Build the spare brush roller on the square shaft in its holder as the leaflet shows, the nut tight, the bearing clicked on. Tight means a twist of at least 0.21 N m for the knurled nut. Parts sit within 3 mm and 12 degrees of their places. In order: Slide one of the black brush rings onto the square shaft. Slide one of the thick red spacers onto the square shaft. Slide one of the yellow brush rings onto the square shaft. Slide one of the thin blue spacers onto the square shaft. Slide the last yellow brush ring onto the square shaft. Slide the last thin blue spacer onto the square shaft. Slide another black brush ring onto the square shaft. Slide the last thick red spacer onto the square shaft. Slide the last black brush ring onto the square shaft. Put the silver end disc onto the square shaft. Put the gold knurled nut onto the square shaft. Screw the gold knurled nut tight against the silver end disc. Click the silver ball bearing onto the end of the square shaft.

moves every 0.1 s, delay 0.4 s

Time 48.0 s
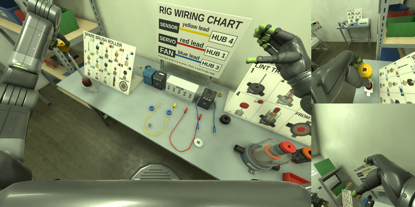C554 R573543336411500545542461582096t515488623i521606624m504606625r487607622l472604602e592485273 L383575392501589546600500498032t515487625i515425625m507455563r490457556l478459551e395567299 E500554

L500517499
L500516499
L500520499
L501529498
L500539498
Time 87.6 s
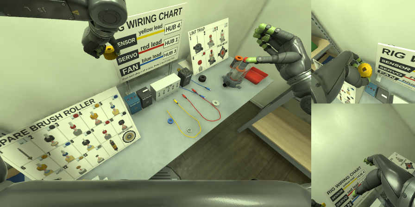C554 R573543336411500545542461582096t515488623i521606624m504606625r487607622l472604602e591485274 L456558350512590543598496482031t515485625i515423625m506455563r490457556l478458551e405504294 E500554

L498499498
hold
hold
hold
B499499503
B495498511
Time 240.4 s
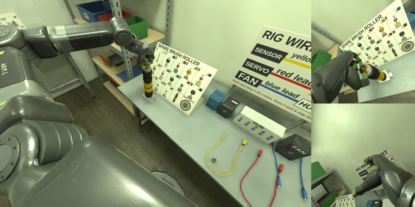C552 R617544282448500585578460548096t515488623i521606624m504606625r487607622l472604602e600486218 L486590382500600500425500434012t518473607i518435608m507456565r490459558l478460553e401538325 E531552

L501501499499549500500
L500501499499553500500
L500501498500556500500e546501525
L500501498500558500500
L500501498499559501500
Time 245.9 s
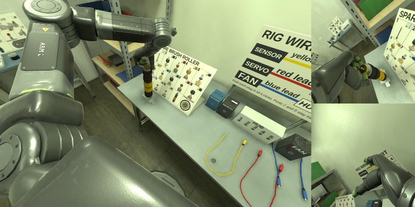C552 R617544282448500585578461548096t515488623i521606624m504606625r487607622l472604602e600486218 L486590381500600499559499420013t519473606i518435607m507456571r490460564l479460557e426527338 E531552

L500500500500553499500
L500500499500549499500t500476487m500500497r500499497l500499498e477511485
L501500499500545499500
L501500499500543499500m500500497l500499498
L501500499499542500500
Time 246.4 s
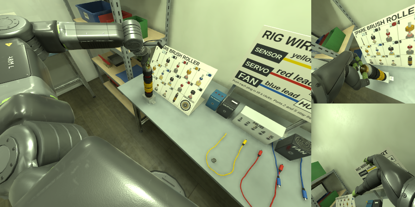C552 R617544282448500585578460548096t515488623i521606624m504606625r487607622l472604602e600486218 L486590382499600500465500406012t519473607i518435608m507456567r490460560l479460554e405536328 E531552

L500500499499541500500m500499498r500499498l500499498
L501501499500542500500
L500501499500545500500
L500501499499548500500i505525484r499498499
L500501499499553500500
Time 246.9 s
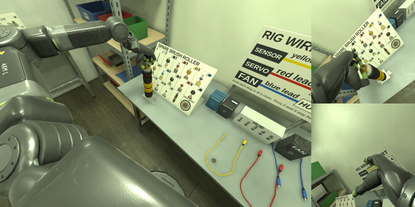C552 R617544282448500585578461548096t515488623i521606624m504606625r487607622l472604602e600486218 L486590382500600500410500456012t519473607i518435608m507456563r490459557l478459552e402538326 E531552

L500501498499557500500e547500525
L500501498499558500500
L499501498499559501500
L499501497499559501500e561501518
L499501497499553501500t500482492i504519489
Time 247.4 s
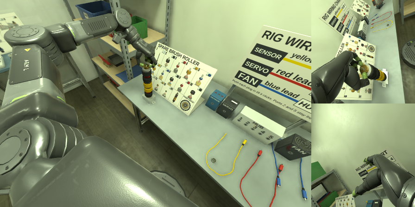C552 R617544282448500585578460548096t515488623i521606624m504606625r487607622l472604602e600486218 L487590382500600501409500541013t518473607i517435608m507455563r489457556l478458551e417540336 E531552

L499500498500531501500t500495498i501506498
L499500498500509501500t500501500i500499500
L497500499500497501500t500502500
L498500499500496501500t500503500i500498500
L499500499500497500500t500503500i500498500
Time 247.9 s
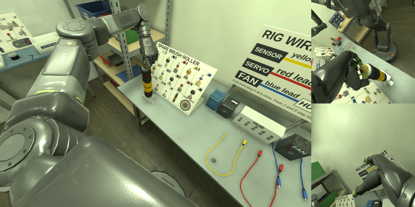C552 R617544282448500585578461548096t515488623i521606624m504606625r487607622l472604602e599485218 L487590382501600500474500597013t518473607i517435608m507455563r489457556l478458551e441540344 E531552

L500499499t499506500i499493500m500501502r500501502l500501501
Lt499507500i499492499m500501506r500502504l500501504
Lt498504499i499494499m500501508r501504505l500501503
Li500498499m500501507r500502506l501501505
Lm500500506r500500504
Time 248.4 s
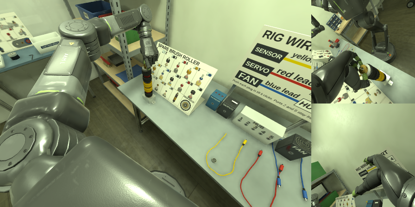C552 R617543282448500585578460548096t515488623i521606624m504606625r487607622l472604602e600485218 L487590382501600500470500595019t518477607i517431609m507455563r489457556l478458551e441540344 E531552

L500499499500498500500r500500503l500500503
L499499499500479501500r500500502l500500502
L499499500500458501500r500500502e460499491
L497499500500445500500r500500502
L497498499500441499500l501500501e441496479
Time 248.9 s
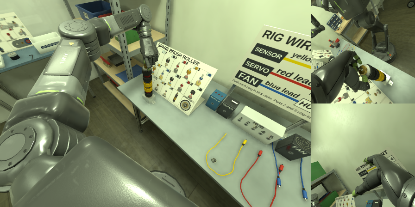C552 R617543282448500585578461548096t515488623i521606624m504606625r487607622l472604602e600485218 L487590382501600500469500595025t516481606i516425608m507457573r490460563l478460557e441540344 E531552

L498498499500441499500r500500501
L499498499500442499500
L500498499501446499500l500501501
L500498498501451499500
L500499498501454499500e476496482
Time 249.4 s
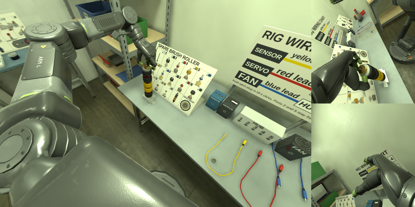C552 R617544282447500585578460548096t515488623i521606624m504606625r487607622l472604602e600486218 L487590382499600500407499536025t516481606i516425608m507457574r490460566l479460559e417539336 E531552

L500499499501457499500
L501498499500458499500
L500499498500458500500
L500499499500457500500e504500503
L500499499500456500500
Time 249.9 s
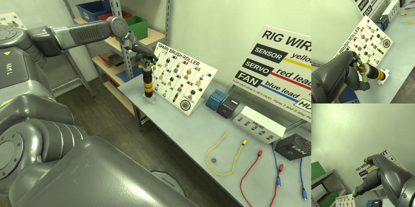C552 R617544282448500585578460548096t515488623i521606624m504606625r487607622l472604602e600486218 L486590382500600500416500446025t516481606i516425608m507457574r490460566l478461560e402539326 E531552

L500499499500453500500
L501498499500448501500
L501499499500444501500
L501499499500442501500e548485524
L501499499500441501500
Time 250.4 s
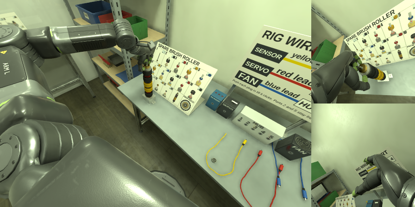C552 R617544282448500585578460548096t515488623i521606624m504606625r487607622l472604602e600486218 L486590381501600499469499405025t516481606i516425608m507457574r490460566l478461560e405537328 E531552

L501499499500441501500e553489519
L501500498499441501500e553490515
L501499498499442501500i500501500e551488510
L500499497499458501500t501496500i501505500
L500498498500480501500
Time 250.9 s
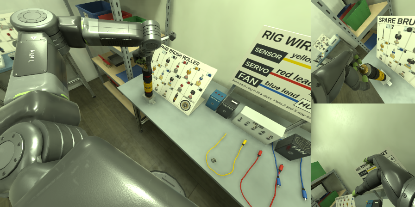C552 R617544282448500585578461548096t515488623i521606624m504606625r487607622l472604602e600486218 L486590381501600500564499423025t516481606i516425608m507457574r490460566l478461560e427531339 E531552

Li501505500
Lt500498500i500505500
L499499499499500500500i500505500
Lt500497500i500505500
Lt501496500i501505500
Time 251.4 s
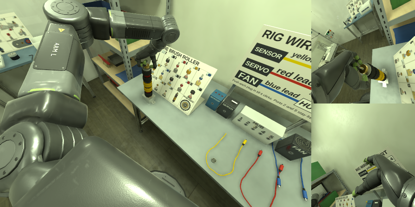C552 R617543282448500585578461548096t515488623i521606624m504606625r487607622l472604602e599485218 L486590381500600500596500471019t517478606i517430608m507457574r490460566l478461560e440528341 E531552

Lt500499500i500501500
Lt501490497i502510495m500500498r500500498l501500498
Lt502481492i504518489m500500497r500500497
Lt503476489i505522486m500500497l501500497
Lm500500497r500500497l501500497
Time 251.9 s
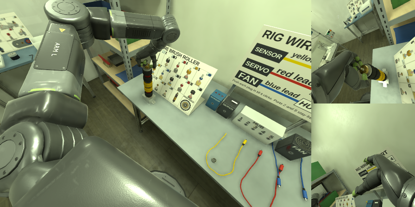C552 R617543282448500585578461548096t515488623i521606624m504606625r487607622l472604602e600485218 L486590381500600500596500472015t517476607i518435608m507457574r490460566l478461560e441528342 E531552

L499500499500516500500t502475488i505524485m500500497r500500497e489495497
L498500500500539500500m500500497l501500498
L497501500500555500500t501475487m500500497r500500497l500500498
L497501500500559499500e449503485
L498501500500559499500m500500497r500499497l500500498
L499501500500560500500
